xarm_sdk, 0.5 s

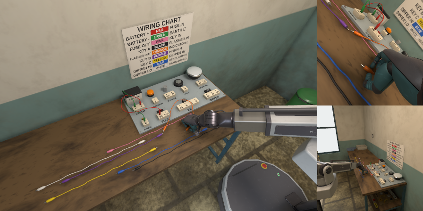R 504 457 -3, 1 -4 -100, 94 34 0, 4, tips 18 31 104, 18 65 105, 6 34 81, -8 30 74, -18 32 65. Base. Camera 80 807 841, 61 -23 -76, -39 -92 -3
arm.set_servo_cartesian([504.1, 457.3, -3.0, 180.0, 2.2, 109.9])
arm.set_gripper_position(35)
arm.move_thumb(17.5, 30.7, 104.0)
arm.move_index(18.3, 64.6, 104.7)
arm.move_middle(6.5, 34.4, 81.4)
arm.move_ring(-8.1, 29.9, 73.6)
arm.move_little(-17.9, 31.6, 64.7)
base.move(0.0, 0.0, 0.0)

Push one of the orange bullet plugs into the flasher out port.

arm.set_servo_cartesian([508.2, 443.7, 17.6, 185.3, -10.6, 108.7])
arm.set_gripper_position(36)
arm.move_thumb(17.5, 30.2, 104.3)
arm.move_index(18.4, 64.4, 105.2)
arm.move_middle(6.4, 36.2, 85.9)
arm.move_ring(-8.8, 30.9, 77.5)
arm.move_little(-17.9, 32.5, 69.9)
base.move(0.0, -0.1, 0.0)
